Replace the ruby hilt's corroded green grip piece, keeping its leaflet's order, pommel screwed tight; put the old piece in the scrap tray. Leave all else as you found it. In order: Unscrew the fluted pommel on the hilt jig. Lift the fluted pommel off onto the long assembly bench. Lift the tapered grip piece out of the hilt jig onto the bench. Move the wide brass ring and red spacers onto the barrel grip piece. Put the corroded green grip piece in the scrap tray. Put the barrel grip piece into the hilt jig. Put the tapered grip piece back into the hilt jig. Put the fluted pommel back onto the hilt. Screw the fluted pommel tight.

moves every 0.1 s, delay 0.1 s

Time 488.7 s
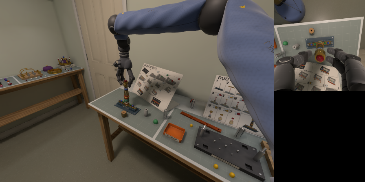C528 R481574420500600500440500580045t500465676i515533678m485533678e564485349 E502528

R498499499500539500500e490483489
R498498498500523500500
R499499498500508500500
hold
hold
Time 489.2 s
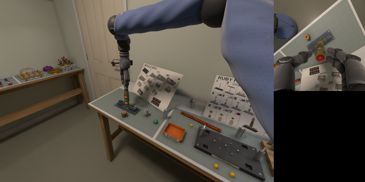C528 R481574420500600500474500597045t500465676i515533678m485533678e562480346 E502528

Rt500504500i500496500m500497500
R498498498t500505500i500495500m500496500
hold
Rt500505500i500495500m500496500
Rt500505500i500495500m500496500
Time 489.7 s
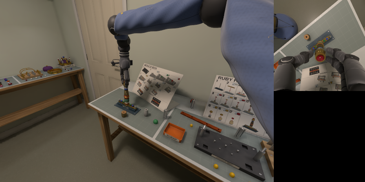C528 R481574420500600500474500596035t500471676i515528678m485529678e562480346 E502528

hold
Rt500504500i500495500m500496500
Rt500499500i500501500m500500501
Rt500510497i500493498m500494498
Rt500520492i500485495m500486495
R499499499500498500500t500528488i500478492m500479492e495496498
R499499499500484500500e489484489
R499498499501469500500i500479492
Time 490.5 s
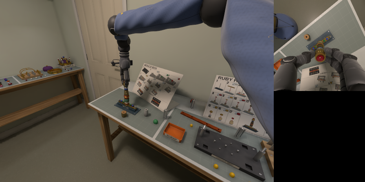C528 R481574420499600500470500595026t500476676i515524677m485525677e561477343 E502528

R500498499501461500500e489485489
R500498500500459500500
R499498500500457500500e492494495
R499498500500453501500
R499498501500447501500
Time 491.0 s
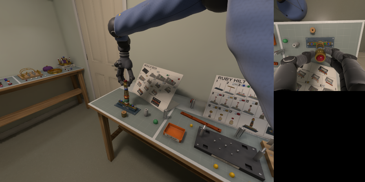C528 R481574420500600500418500558025t500476676i515524677m485525677e557471339 E502528

R499498501501444500500e485485487
R498498501501444500500
R498498501500444501500e483485485
R498498501500443501500
R498497500501443501500
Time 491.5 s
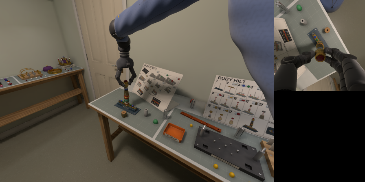C528 R482574421500600499413500451025t500476676i515524677m485525677e549461330 E502528

R497497500501444501500
R497497500500443501500
R497497499500443500500e479490486
R497497499500447501500
R497497499500449501500e490497495
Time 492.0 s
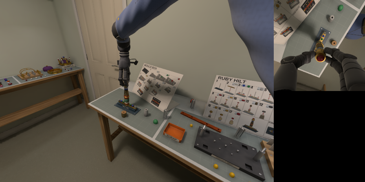C528 R481574421500600500499500400025t500476676i515524678m485524677e539455322 E502528

R498497498500451501500e497501501
R498497498500451501500e499503503
R498497498500450500500e500503503
R498497498500451500500e499503503
R498497498500451500500e499503503
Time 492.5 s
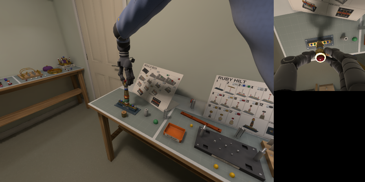C528 R481574421500600500573500432025t500476676i515524678m485525677e539454321 E502528

R499497498500450500500e499503503
R499497498500450500500e499503503
R499497498500451500500e498503502
R500497498499452500500e498503502
R500497498499454500500e498502503
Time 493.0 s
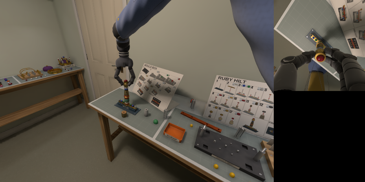C528 R480574421500600500597500525025t500476676i515524678m485525677e539454320 E502528

R500497498500457500500e499502503
R500497498500468500500
R500497499500485500500
hold
hold
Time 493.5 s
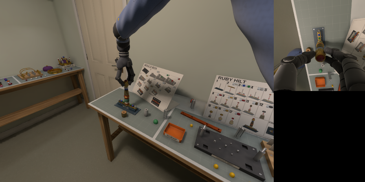C528 R481574420500600500570500572025t500476676i515524677m485525677e539454320 E502528

Rt500520492i500484494m500485495e503505507
Rt500507498i500494499m500495499
Rt500499500i500501500m500501500
R499498499500503500500t500498500i500502500m500502500
R499498499500517500500t500498500i500503500m500503500
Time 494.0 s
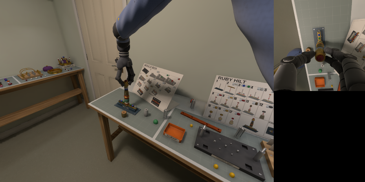C528 R481574420500600500570500572029t500474676i515525678m485526678e540454321 E502528

R499499499500533499500t500497500i500504500m500504500
R499500500500545499500t500492500i500508500m500507500
R498500500500553499500t500491500i500506500m500505500
R498499500500557500500t500494500
R499499500500557499500t500499500
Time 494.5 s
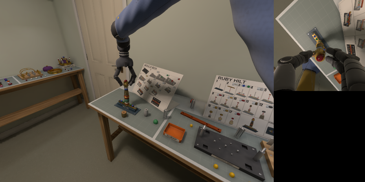C528 R481574421500600500599500517043t500466676i515532678m485532678e546458326 E502528

R499499499500557499500
R498499499500557499500
R499499500500557499500
R500500499500557499500
R500499499500556499500
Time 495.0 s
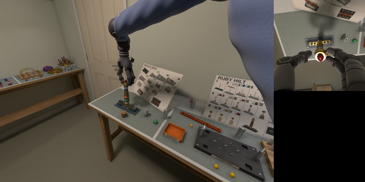C528 R481574421499600500554501416045t500465676i515533678m485533678e556469338 E502528

R500499499499554499500
R500500499499553499500e504519514
R499500499500552499500
R499499498500552499500
R500499498500552499500
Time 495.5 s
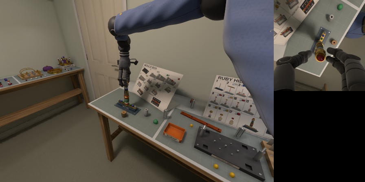C528 R481574422500600500458500409045t500465676i515533678m485533678e561478344 E502528

R500499498500551499500e503516511
R500499498500550499500
R499499497499549499500
R499500498500548500500e501511507
R499500498500547500500e500506504
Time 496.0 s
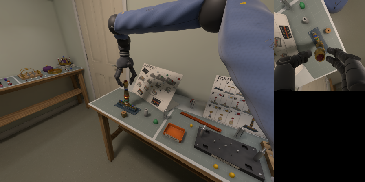C528 R481574421500600500402500480045t500465676i515533678m485533678e564485349 E502528

R499498497500547499500e498503502
R498498497500548499500e497503502
R498499498500548499500e497502501
R499499499500547500500e498503502
R499499499500546500500e498501500
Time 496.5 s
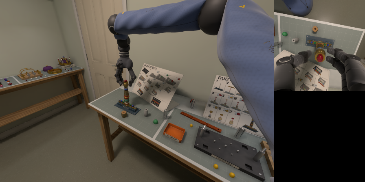C528 R481574420500600500422500562045t500465676i515533678m485533678e564485349 E502528

R498499498500544500500e494491494
R498498498500539499500e490482488
R498497498500524500500
R499498498501508500500e498497498
hold
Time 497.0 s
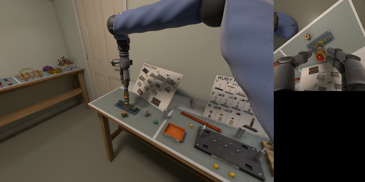C528 R481573420500600500473500596045t500465676i515533678m485533678e562480346 E502528

R499499499500500500500
hold
Rt500504500i500496500m500497500
Rt500505500i500495500m500496500
Rt500505500i500495500
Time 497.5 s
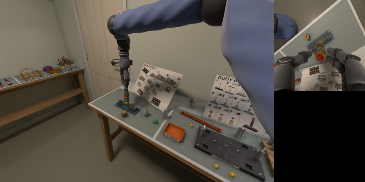C528 R481573420500600500474500597042t500467676i515531678m485532678e562479345 E502528

Rt500505500i500495500m500496500
Rt500505500i500495500m500496500
R499499499t500505500i500495500
Rt500505500i500495500m500496500
Rt500499500i500501500
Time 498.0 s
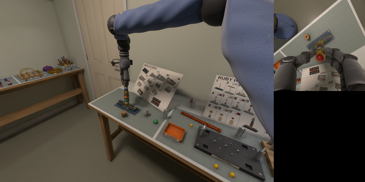C528 R481573420500600500474500597029t500474677i515525679m485526678e562479345 E502528

Rt500509497i500492498m500494499
Rt500520492i500484494m500486495
R499499499500497500500t500524490i500481493m500483494
R499499499500483500500t500519493i500485495m500487496e491487491
R500498499500469500500t500519493i500485495m500487496
R500498499501461500500t500521492i500484495m500486496e489484488
R500498500500459501500t500523491i500481494m500483495
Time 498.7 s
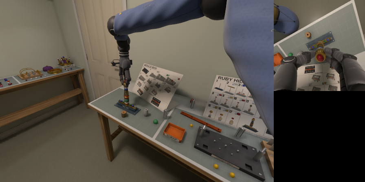C528 R481574420500600500446500584026t500476676i515524678m485525677e559473341 E502528

R500498500500457501500t500526489i500478492m500480493
R499498500500452500500
R499498500501448500500t500527488
R499498501501445501500
R499498501500444501500
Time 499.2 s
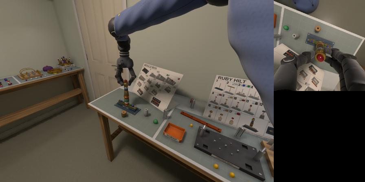C528 R482574421500600500402500522025t500476676i515524678m485524677e555468336 E502528

R498497501500443500500e481486486
R497497501500444500500
R497497500501443501500
R498497500501443501500e483487485
R498497500500443501500
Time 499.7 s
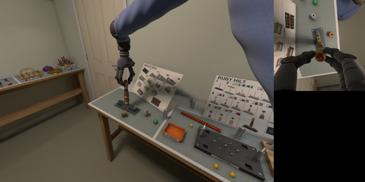C528 R481574421500600500441500420025t500476676i515524678m485525677e545458326 E502528

R497497500500444501500
R497497499500448501500
R498497499501451501500e490497495
R498497498500452501500e496501500
R498497498500451500500e499503503
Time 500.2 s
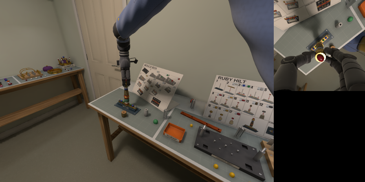C528 R481574422500600500525500403025t500476676i515524678m485525678e539454321 E502528

R498497498500451500500e499503504
R498497498500450500500e499502503
R498497498500450500500e498502503
R499497498500451500500e499503502
R499497498500451500500e499503502
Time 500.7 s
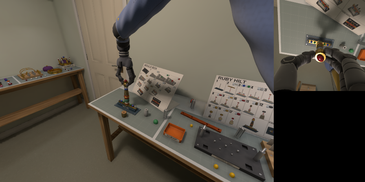C528 R480574421500600500592500461025t500476676i515524678m485525678e539454321 E502528

R499497498499451500500e499503502
R500497498499452500500e498502503
R500497498500454500500e499502502
R500497498500456500500e499502502
R500496498500466500500e500503503
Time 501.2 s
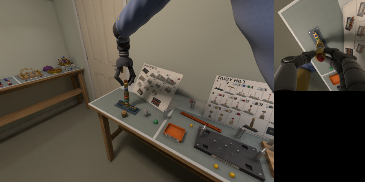C528 R481574421500600500588500547025t500476676i515524678m485525678e539454320 E502528

R499494499500483500500e501503504
R499494499e501504504
hold
hold
hold
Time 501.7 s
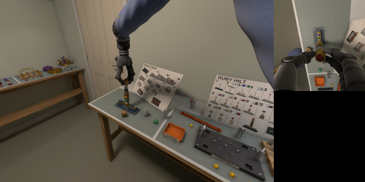C528 R481572421500600500569500572025t500476676i515524678m485525678e540454320 E502528

hold
Rt500526489m500480492
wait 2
R500490499e502502504
R503483500500502500500e508502505
R511484502500511500500e517506510
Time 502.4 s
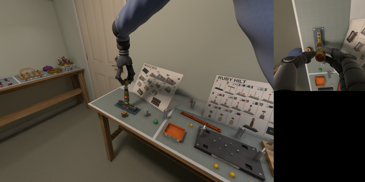C528 R481571420500600500570500572025t500476676i515524678m485525677e541454320 E502528

R519489505500520500500e524512517
R522495506500529500500e530520524
R522498505500535499500e533526529
R521501504499537499500e529527528
R519501504499537499500
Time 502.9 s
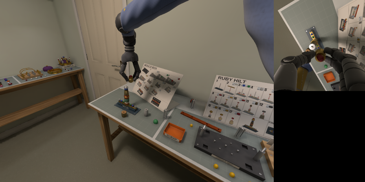C528 R491567424499600501595501532025t500476676i515524678m485525677e560463331 E502528

R517501503500537499500
R517500503500537499500
R520501504500536499500
R522503506500535499500
R521510505499529499500
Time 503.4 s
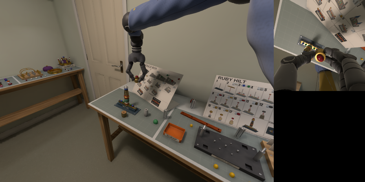C528 R502568427499600501594501465025t500476676i515524678m485525677e571470337 E502528

R519517505500520499500
R512525502500510499500
R505528500
R499530498
R498530498500500500500
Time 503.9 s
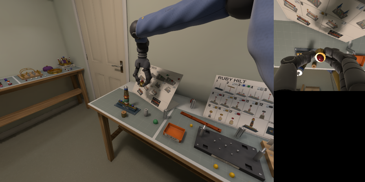C528 R509579429500600500582500442025t500476676i515524678m485525677e577476341 E502528

R499530499
R500530499
R500530498
R499530498
R498529499e501517510
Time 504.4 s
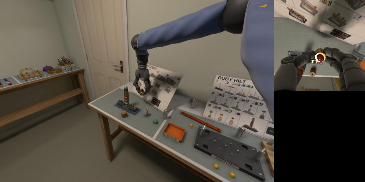C528 R509597428500600500582500442025t500476676i515524678m485525677e581485347 E502528

R499530499
R499529498
R499529498
R499524499
R499519499
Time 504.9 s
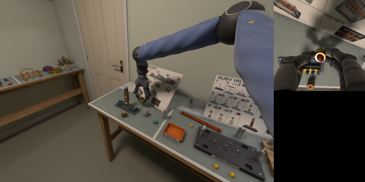C528 R509615428500600500582500442025t500476676i515524678m485525677e582495352 E502528

R499511499
R499506498
hold
R499499499
hold
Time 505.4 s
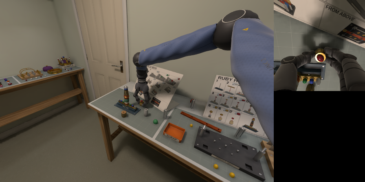C528 R509620428500600500582500442025t500476676i515524678m485525677e583498354 E502528

hold
R499500499t500513496i500488497m500489497
Rt500499500i500499500m500499500
Rt500498500i500501500m500501500
Rt500498500i500503500m500503500
Rt500497500i500504500m500503500
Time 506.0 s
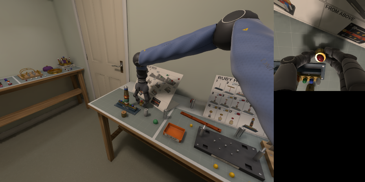C528 R509620428500600500582500442029t500474676i515525678m485526678e583498354 E502528

R499498499t500492500i500509500m500508500
R499491499t500491500i500508500m500509500
R499482499m500505500
R499469499
R499457499
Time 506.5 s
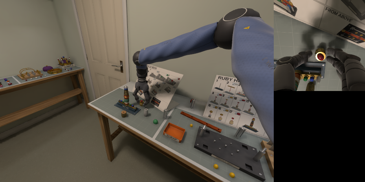C528 R509617428500600500582500442047t500465676i515534678m485535678e583496353 E502528

R499446500e491473486
R499440500e488469484
R499438499
R498440499
R495448499
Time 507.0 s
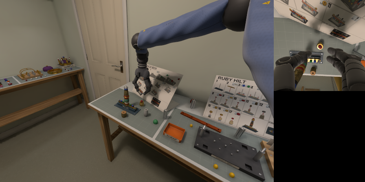C528 R509586428499600500582501442048t500464676i515535678m485535678e579478343 E502528

R489459497
R475471494
R460480490
R450487487
R448490487
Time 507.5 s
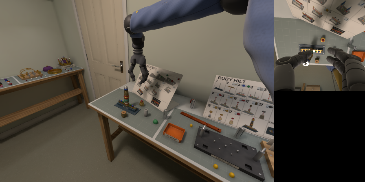C528 R497569426500600500582500442048t500464676i515535678m485535678e566472339 E502528

R456496488
R469504491
R484518495
R494531498e502516512
R499538499
